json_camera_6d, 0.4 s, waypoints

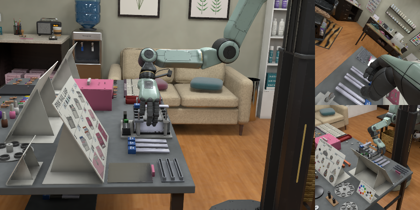R -26 61 1503, -7 96 26, 10 27 -96, 26, tips 19 34 149, 31 79 150, 8 79 150, -13 48 80. Base. Camera 577, 4 -96 -27
{"arm": {"position": [-0.026, 0.061, 1.503], "rotation": [0.993, 0.040, 0.110, 0.096, 0.266, -0.959], "gripper": 0.026, "thumb": [0.019, 0.034, 0.149], "index": [0.031, 0.079, 0.150], "middle": [0.008, 0.079, 0.150], "ring": [-0.013, 0.048, 0.080]}, "base": [0.000, 0.000, 0.000]}

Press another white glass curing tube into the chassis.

{"arm": {"position": [-0.047, 0.108, 1.444], "rotation": [0.992, 0.059, 0.115, 0.095, 0.269, -0.958], "gripper": 0.026, "thumb": [0.019, 0.034, 0.149], "index": [0.031, 0.078, 0.150], "middle": [0.008, 0.078, 0.150], "ring": [-0.013, 0.048, 0.079]}, "base": [0.000, 0.000, 0.000]}
